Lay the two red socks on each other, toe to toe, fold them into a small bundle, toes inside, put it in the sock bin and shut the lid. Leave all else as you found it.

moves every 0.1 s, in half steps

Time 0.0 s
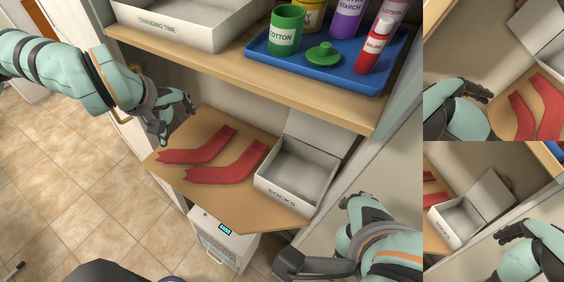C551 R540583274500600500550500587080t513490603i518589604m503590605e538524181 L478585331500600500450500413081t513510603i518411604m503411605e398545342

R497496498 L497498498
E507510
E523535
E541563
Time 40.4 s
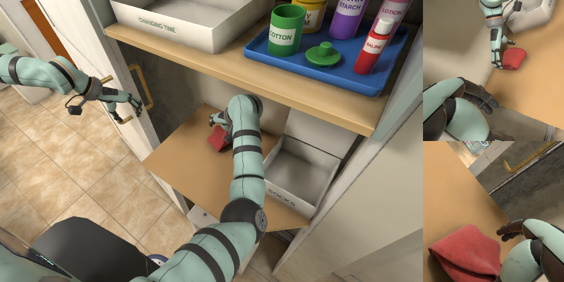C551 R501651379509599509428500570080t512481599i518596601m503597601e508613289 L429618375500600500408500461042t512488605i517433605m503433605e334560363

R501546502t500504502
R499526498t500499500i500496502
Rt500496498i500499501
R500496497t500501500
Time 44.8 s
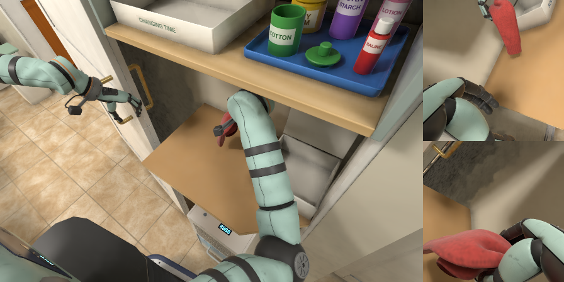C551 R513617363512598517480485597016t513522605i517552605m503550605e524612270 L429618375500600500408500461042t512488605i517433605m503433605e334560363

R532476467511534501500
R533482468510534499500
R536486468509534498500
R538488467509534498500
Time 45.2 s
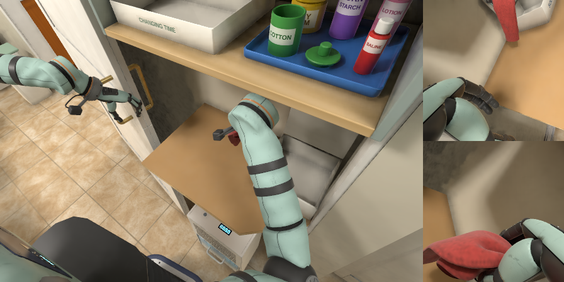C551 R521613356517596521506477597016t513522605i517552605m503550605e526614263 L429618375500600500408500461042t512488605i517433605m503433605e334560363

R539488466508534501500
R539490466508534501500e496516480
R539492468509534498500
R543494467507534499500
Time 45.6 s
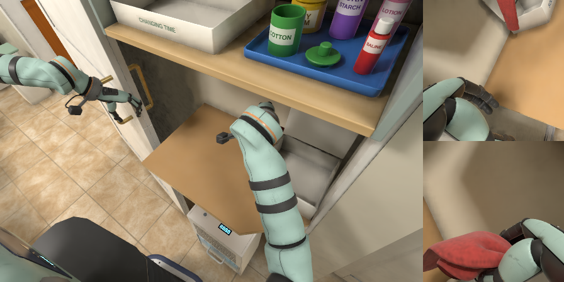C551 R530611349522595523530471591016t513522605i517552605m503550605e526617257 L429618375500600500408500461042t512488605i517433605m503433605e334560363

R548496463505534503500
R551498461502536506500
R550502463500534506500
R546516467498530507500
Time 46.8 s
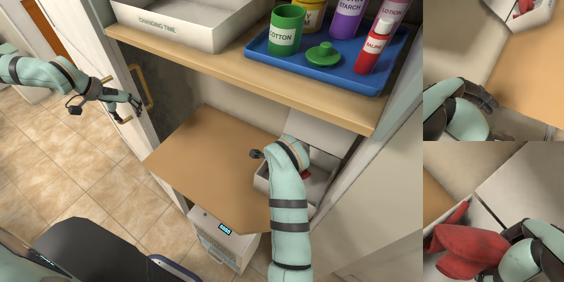C551 R551640335509600500567494574016t513522605i517552605m503550605e523623249 L429618375500600500408500461042t512488605i517433605m503433605e334560363

R522552486494500505500
R519546486495500504500
R516542488495500504500i500500501
R509528492t500494501i501507502m500507502
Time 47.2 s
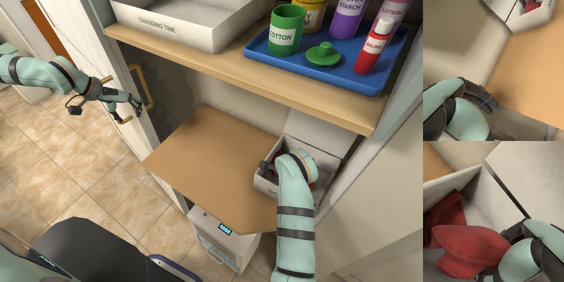C551 R555652332505600495567500574016t513522605i517552605m503550605e522624246 L429618375500600500408500461042t512488605i517433605m503433605e334560363

R500510497t500484501i501519502m500516502
Rt500478500i500526500m500525501
R499494498t500482499i500521499
R499490498m500516498
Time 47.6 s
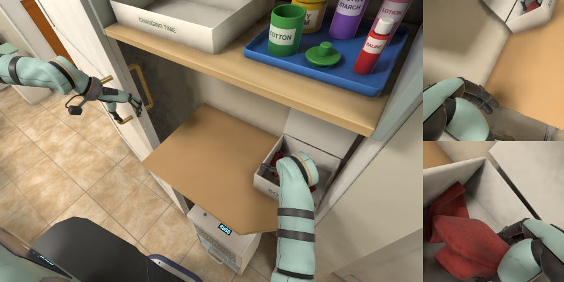C551 R556653332505600495567500574058t512503605i518576606m503572607e522625246 L429618375500600500408500461042t512488605i517433605m503433605e334560363

R499490498i500505499
R499492498m500505499
hold
hold
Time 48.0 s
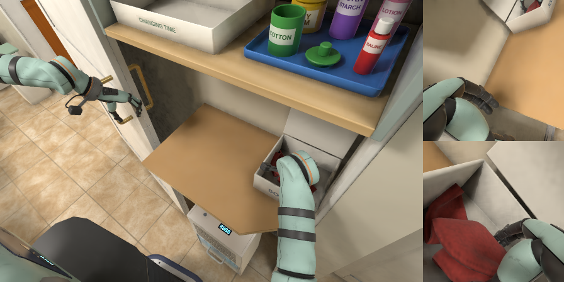C551 R556652332505600495567500574069t512499604i518581605m503580605e522624246 L429618375500600500408500461042t512488605i517433605m503433605e334560363

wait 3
R497498500
hold
R497496500
hold
hold
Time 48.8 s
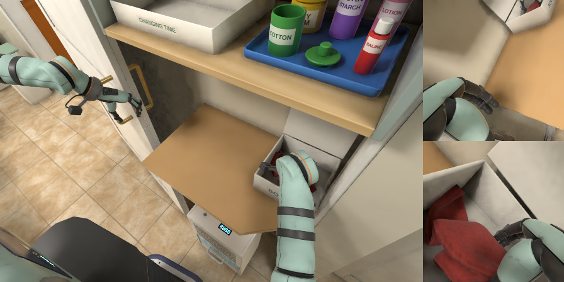C551 R555652333505600495567500574069t512499604i518581605m503580605e522625246 L429618375500600500408500461042t512488605i517433605m503433605e334560363

R497472497
R497448497
R499430498
R500422500t500503500i500498500m500497500
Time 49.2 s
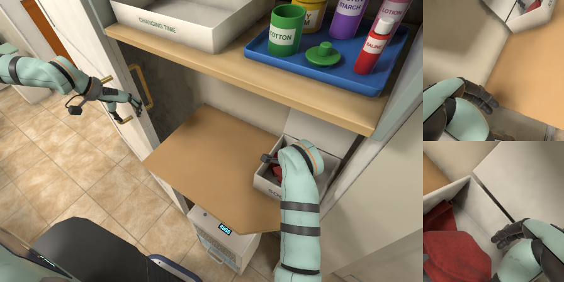C551 R555641333505600496567500574069t512499604i518581605m503580605e524622248 L429618375500600500408500461042t512488605i517433605m503433605e334560363

R499420508505500496500t500505500i500495500m500495500
R496424514509500492500
R493434519516500488500t500505500i500495500m500495500
R493440525522498483500t500505500i500495500m500496500
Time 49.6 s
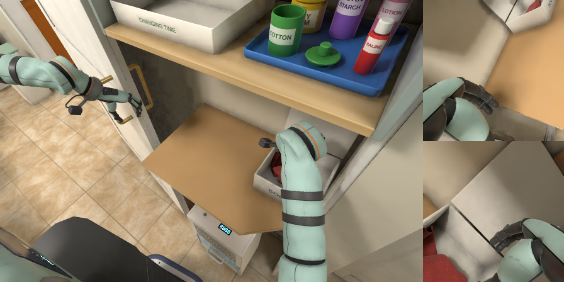C551 R555626337512599505566488574058t513504605i518575605m503574605e526618251 L429618375500600500408500461042t512488605i517433605m503433605e334560363

R493446528525498480500t500502500i500499500m500499500
R492448531527498479500t500508500i500495500m500497500
R492448531527498479500t500501500i500499500m500499500
R491448532528500481500t500507500i500495500m500497500
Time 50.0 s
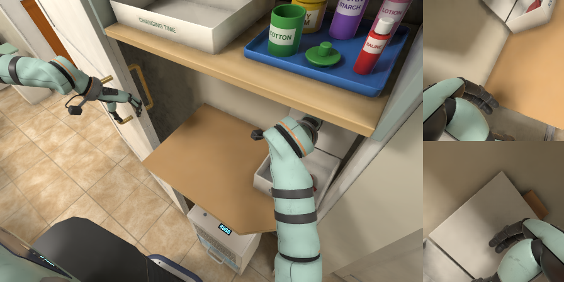C551 R554614344528593524562464570050t513509605i518571605m503572605e526618252 L429618375500600500408500461042t512488605i517433605m503433605e334560363

R492448534527500482500t500498500i500501500m500499500
R492448534527498479500i500501500
R492450531527498479500m500501500
R492450531527498479500e499496511
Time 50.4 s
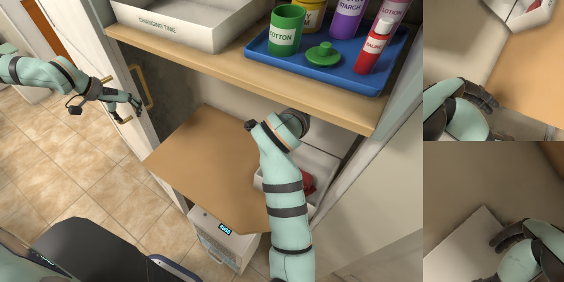C551 R553603353541581542554442561051t512508605i518572605m503571605e525618255 L429618375500600500408500461042t512488605i517433605m503433605e334560363

R494448532528498481500e499494514
R494450532527498482500e496498517
R493460525522500483500e496500517
R495470518518500487500
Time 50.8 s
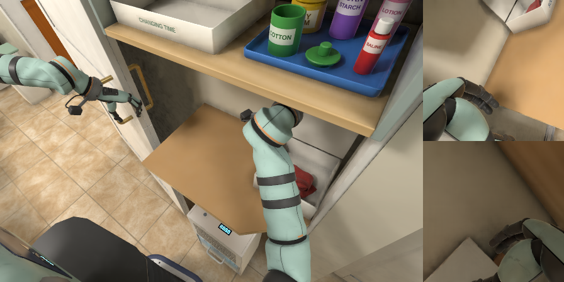C551 R552593360550567555545425550052t512507605i518572605m503572605e525618259 L429618375500600500408500461042t512488605i517433605m503433605e334560363

R498482510
R498492501503500497500
hold
hold
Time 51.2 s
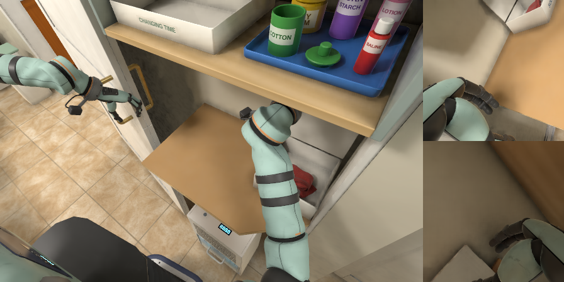C551 R552592361552564557543423548052t512507605i518572605m503572605e525618259 L429618375500600500408500461042t512488605i517433605m503433605e334560363

R501512483491500505500t500497500i500503500m500503500
R503528470482502513500t500491500i500508500m500508500
R505536461476502516500t500486500i500513500m500513500
R504540456473502518500t500483498i500513499m500517499
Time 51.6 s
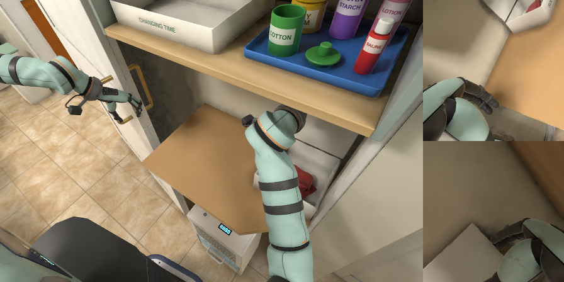C551 R553599354545576547550435557073t512497605i518583606m503582605e525618256 L429618375500600500408500461042t512488605i517433605m503433605e334560363

R504544456472504519500t500484495i500515495m500517496
R505542458472504519500t500489495
R507544459472504519500
R507546459473502521500
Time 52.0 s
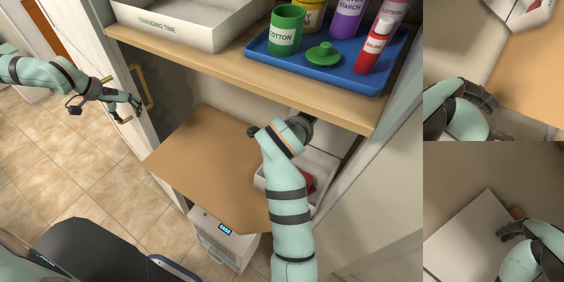C551 R554610345534590529560456567080t512484600i518594601m503596602e525619253 L429618375500600500408500461042t512488605i517433605m503433605e334560363

R508546461474500522500t502499499e505496485
R508548461477500525500t502500500
R511548461478500527500
R511548464478498527500
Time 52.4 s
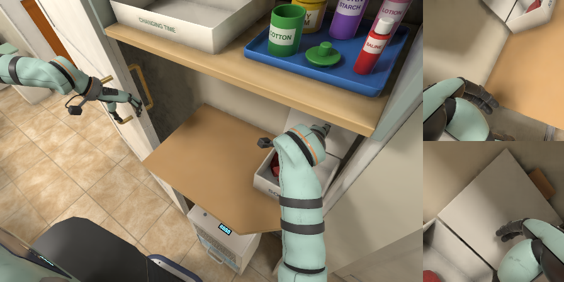C551 R556622336515598513566481573080t514484600i518595601m503596601e526619249 L429618375500600500408500461042t512488605i517433605m503433605e334560363

R509542468480498523500t499500500
R507534475486500518500
R502518485492500509500
R499502493t499500500
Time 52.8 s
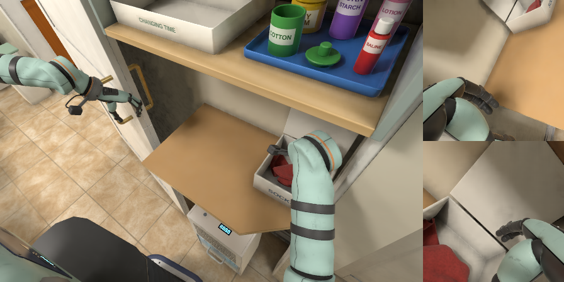C551 R557629331504600504567494574080t514484600i518595601m503596601e526619247 L429618375500600500408500461042t512488605i517433605m503433605e334560363

hold
hold
R497518500498500501500t500501501i500499501m500499501
R498542501496500501500t500503501m500499500
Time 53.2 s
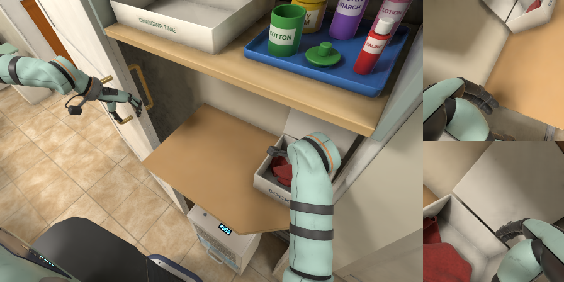C551 R557632331503600503567496574080t513484600i518595601m503596602e526619247 L429618375500600500408500461042t512488605i517433605m503433605e334560363

R498556501493500498500t500501501m500499501
R496560501495500497500
R494560500496500498500t500499500
R496560498494500500500
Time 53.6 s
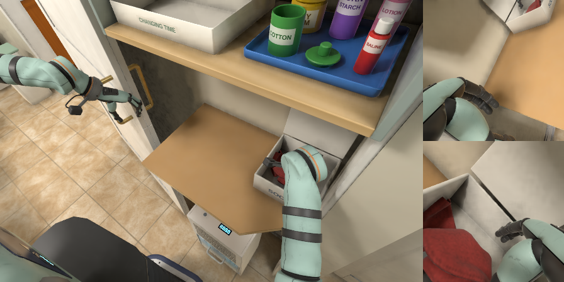C551 R556646332504600498567499575080t513485601i518594602m503595603e523623246 L429618375500600500408500461042t512488605i517433605m503433605e334560363

R497554500493500498500
R496544501
R497524500499500498500
hold
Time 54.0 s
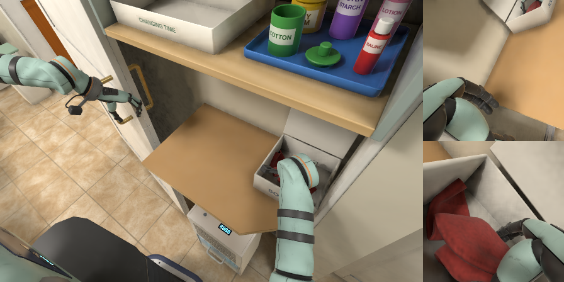C551 R556654332505600495567500575080t513484601i518594602m503595603e521626246 L429618375500600500408500461042t512488605i517433605m503433605e334560363

hold
Rt500503502i500496502m500497502
Rt500509504i500491504m500491503
Rt500513503i500487503m500488502
Rt500513502i500489502m500488501
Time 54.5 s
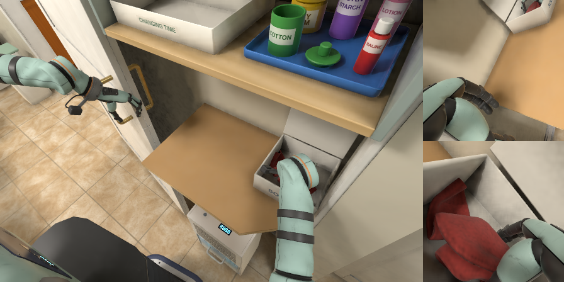C551 R556654332505600495567500575080t513491604i518586605m503587605e521626246 L429618375500600500408500461042t512488605i517433605m503433605e334560363

Ri500490500m500489500
Rt500508500i500490500m500488500
Rt500511500i500489500m500488500
Rt500512500i500488500m500488500
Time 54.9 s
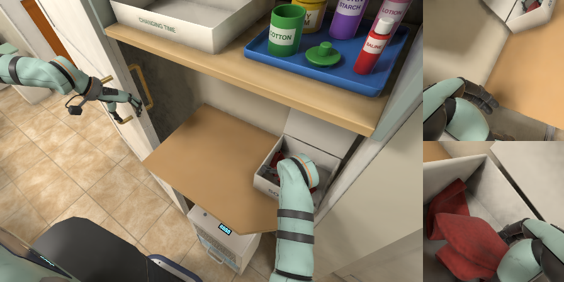C551 R556654332505600495567500575056t513504604i518572605m503573605e521626246 L429618375500600500408500461042t512488605i517433605m503433605e334560363

Rt500511500i500489500m500488500
Rt500510500i500495500m500495500
Rt500503500i500495500m500495500
Rt500503500
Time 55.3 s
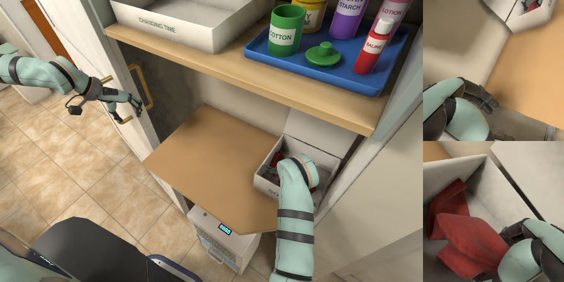C551 R556654332505600495567500575035t513515604i518563605m503563605e521626246 L429618375500600500408500461042t512488605i517433605m503433605e334560363

Rt500499500i500499500m501500500
Rt500506499i500495499m500498499
Rt501513498i500491498m500496499
Rt501516497i500489498m500494499
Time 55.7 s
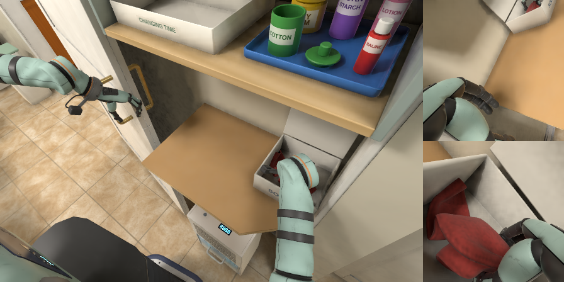C551 R556654332505600495567500575027t513520604i518557605m504561604e521626246 L429618375500600500408500461042t512488605i517433605m503433605e334560363

R499492498m500495499
R496472498502500496500t500504499i500497500m500496500
R496448498501500492500t499499500
R496432498499500490500t499497502i500501501
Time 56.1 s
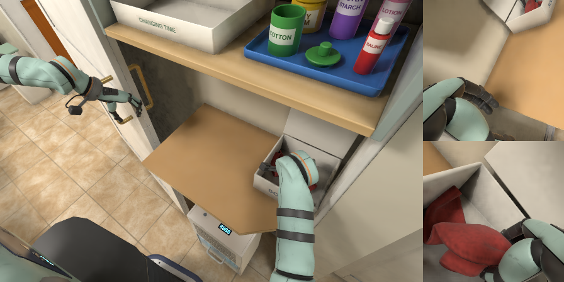C551 R556649332508600496567498575012t514529602i518551604m504555604e522625246 L429618375500600500408500461042t512488605i517433605m503433605e334560363

R494424500501502489500t499497502
R495422497501502486500t500497501
R499420493503504482500
R504418489501506477500t500499500m500499501
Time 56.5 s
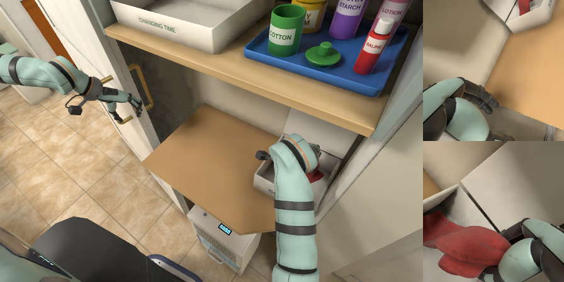C551 R556632331519598497567489573016t513525604i518552605m504555604e524622248 L429618375500600500408500461042t512488605i517433605m503433605e334560363

R507418486502508475500
R509418486503508473500
R508420488503506476500t500499500
R505430488503506479500
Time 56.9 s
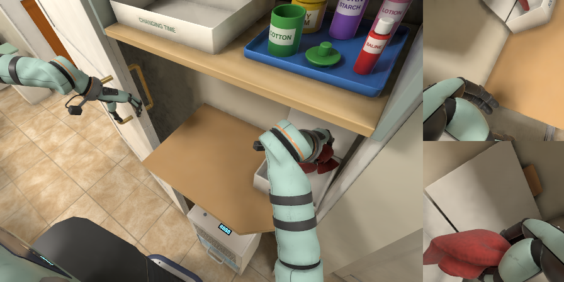C551 R558614329537593497568475569016t513524604i518552605m504554605e527618251 L429618375500600500408500461042t512488605i517433605m503433605e334560363

R505444490501506483500e511482509
R503466495499504490500
hold
hold
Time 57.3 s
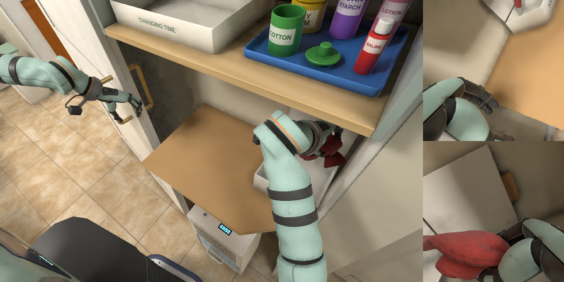C551 R559607328545589496567469567017t513523604i518552605m504554605e528615252 L429618375500600500408500461042t512488605i517433605m503433605e334560363

hold
hold
hold
hold
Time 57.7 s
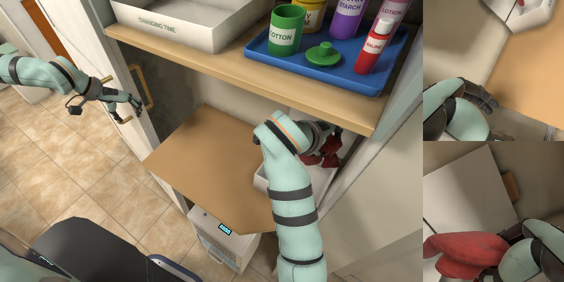C551 R559607328545589496567470567017t513523604i518552605m504554605e528616252 L429618375500600500408500461042t512488605i517433605m503433605e334560363

hold
hold
hold
hold
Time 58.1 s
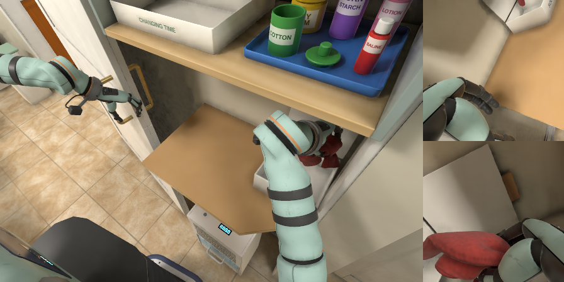C551 R559607328545589496567470567017t513523604i518552605m504554605e528616252 L429618375500600500408500461042t512488605i517433605m503433605e334560363

hold
hold
hold
hold
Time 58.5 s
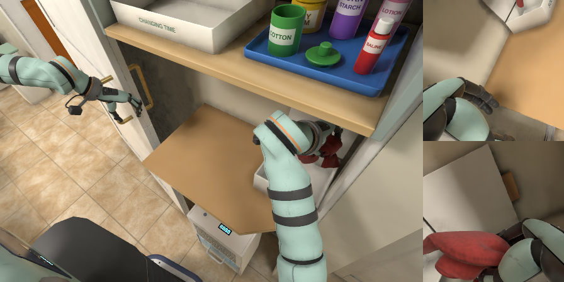C551 R559607328545589496567470567017t513523604i518552605m504554605e528616252 L429618375500600500408500461042t512488605i517433605m503433605e334560363

hold
hold
hold
hold
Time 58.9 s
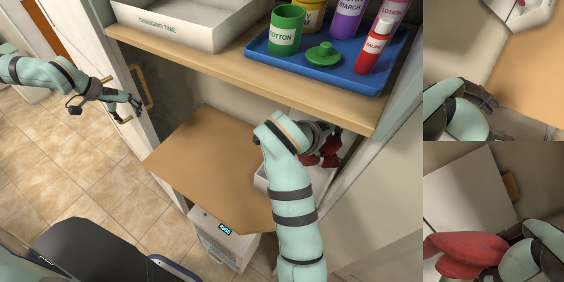C551 R559607328545589496567470567017t513523604i518552605m504554605e528616252 L429618375500600500408500461042t512488605i517433605m503433605e334560363

hold
hold
hold
hold
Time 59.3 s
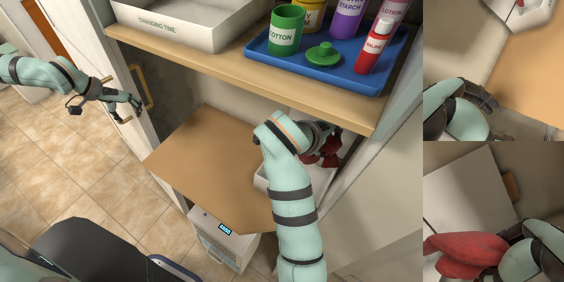C551 R559607328545589496567470567017t513523604i518552605m504554605e528616252 L429618375500600500408500461042t512488605i517433605m503433605e334560363

hold
hold
hold
hold
